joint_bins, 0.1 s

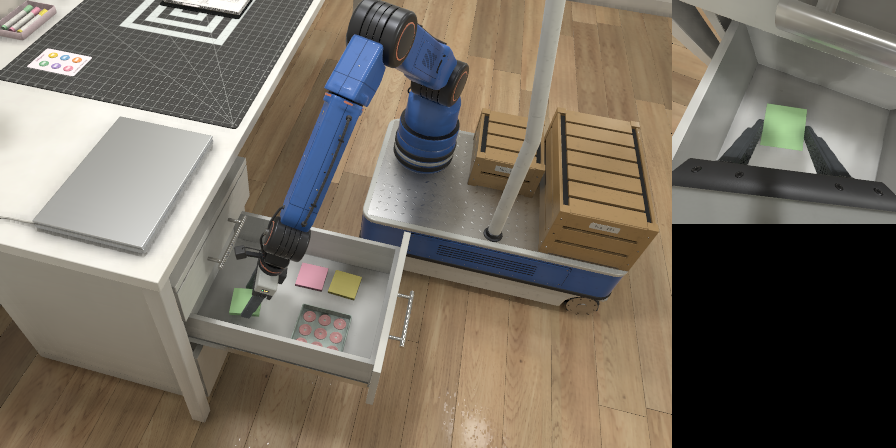R joints -72 47 92 -35 34 88, 621 716 52, 36 8 -93, 21 -98 -1, 75. Camera 275 1417 1247, 12 -64 -76, -97 -25 5

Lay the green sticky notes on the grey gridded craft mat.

127 124 129 131 131 126 130
